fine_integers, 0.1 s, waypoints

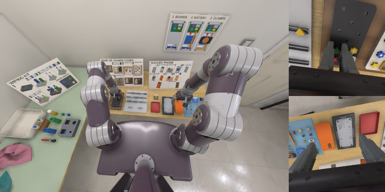R 336 -241 1050, 0 0 -100, 0 100 0, 94. L 448 295 852, 0 0 -100, 2 100 0, 17. Base. Camera 8 4 1709, 48 3 -88, 6 -100 0
33575,-24132,105011,1,-31397,-1,9400,44753,29454,85155,-299,-31404,-3,1722,0,0,0

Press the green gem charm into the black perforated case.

33574,-24186,105006,0,-31407,-6,9400,44633,29293,85186,-296,-31404,1,29,-8,93,-6
